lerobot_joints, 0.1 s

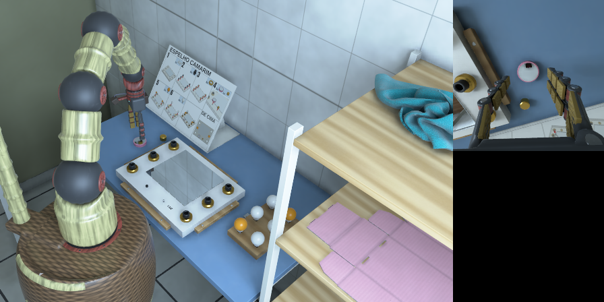R joints -19 34 29 80 0 37 60, 629 212 73, 1 0 -100, 65 76 0, 75. Torso joints 296. Base. Camera -645 -665 1307, 70 27 -66, 40 -92 5
{"j1.pos": -19.4, "j2.pos": 33.9, "j3.pos": 29.1, "j4.pos": 79.6, "j5.pos": 0.0, "j6.pos": 36.8, "j7.pos": 60.3, "grip.pos": 57, "t1.pos": 296.2, "forward.pos": 0.0, "left.pos": 0.0, "turn_left.pos": 0.0}

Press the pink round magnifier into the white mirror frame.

{"j1.pos": -19.3, "j2.pos": 33.9, "j3.pos": 29.1, "j4.pos": 79.6, "j5.pos": 0.0, "j6.pos": 36.8, "j7.pos": 60.2, "grip.pos": 57, "t1.pos": 296.2, "forward.pos": 0.1, "left.pos": 0.0, "turn_left.pos": 0.0}
